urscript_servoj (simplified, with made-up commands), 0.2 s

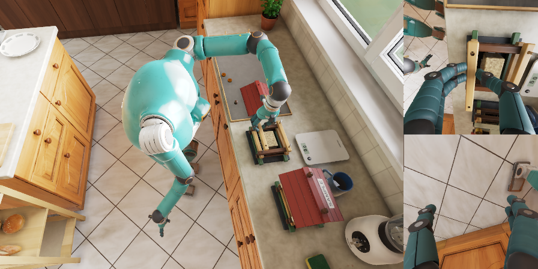R joints 34 1 143 66 164 53 -35, 2 -435 414, 1 0 -100, 0 100 0, 126, tips 0 -75 146, 12 74 147, -12 74 147. L joints 111 32 -73 86 -74 93 97, 431 -41 1045, -7 -3 -100, 95 31 -8, 12, tips 0 16 144, 12 -13 146, -12 -13 146. Torso joints 466. Base. Camera 267 -594 1866, -9 49 -86, 98 18 0
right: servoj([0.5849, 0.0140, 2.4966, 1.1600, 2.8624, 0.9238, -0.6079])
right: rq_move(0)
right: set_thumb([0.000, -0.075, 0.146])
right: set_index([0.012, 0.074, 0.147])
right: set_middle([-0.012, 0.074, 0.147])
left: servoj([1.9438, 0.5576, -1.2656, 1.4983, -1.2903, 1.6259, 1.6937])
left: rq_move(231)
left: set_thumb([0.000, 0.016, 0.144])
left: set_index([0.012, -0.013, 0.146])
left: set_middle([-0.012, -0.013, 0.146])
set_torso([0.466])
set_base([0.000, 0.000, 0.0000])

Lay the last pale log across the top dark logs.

left: servoj([1.9365, 0.5572, -1.2698, 1.5034, -1.2967, 1.6182, 1.6953])
left: rq_move(255)
left: set_thumb([0.000, -0.008, 0.132])
left: set_index([0.012, 0.005, 0.138])
left: set_middle([-0.012, 0.004, 0.138])
